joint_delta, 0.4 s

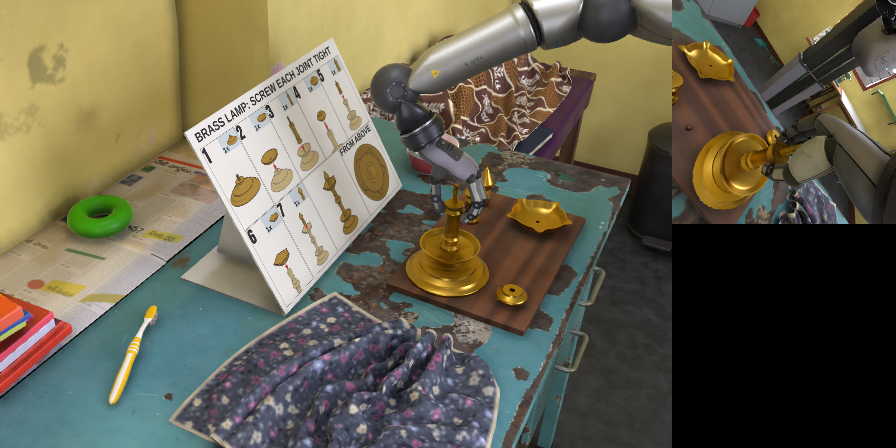R joints 93 40 51 49 137 98 25, 482 -300 132, 1 3 -100, -89 46 1, 30, tips 13 18 105, 17 60 105, 3 61 106, -10 60 102. Torso joints 812. Base. Camera 750 629 734, -8 -83 -55, -100 9 1

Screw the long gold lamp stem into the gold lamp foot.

R574453433678227481129499t500500500i500499500m500500500r500501500 B500500500
